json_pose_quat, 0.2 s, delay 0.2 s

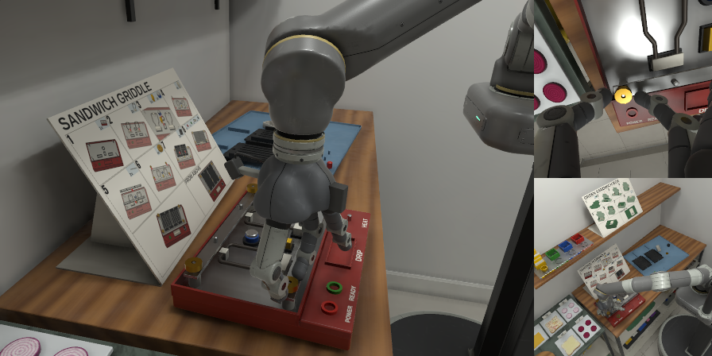R 467 529 946, 0 1 -100, -35 -94 -1, 31, tips 0 -28 176, 30 117 163, 0 26 178, -30 114 166. Base. Camera 403 980 1301, 20 -89 -42, -97 -23 3
{"arm": {"position": [0.467, 0.529, 0.946], "rotation": [0.005, -0.984, 0.176, 0.001], "gripper": 0.031, "thumb": [0.000, -0.028, 0.176], "index": [0.030, 0.117, 0.163], "middle": [0.000, 0.026, 0.178], "ring": [-0.030, 0.114, 0.166]}, "base": [0.000, 0.000, 0.000]}

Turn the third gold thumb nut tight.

{"arm": {"position": [0.468, 0.527, 0.945], "gripper": 0.032, "thumb": [0.000, -0.029, 0.176], "index": [0.030, 0.124, 0.157], "middle": [0.000, 0.026, 0.177], "ring": [-0.030, 0.124, 0.157]}}
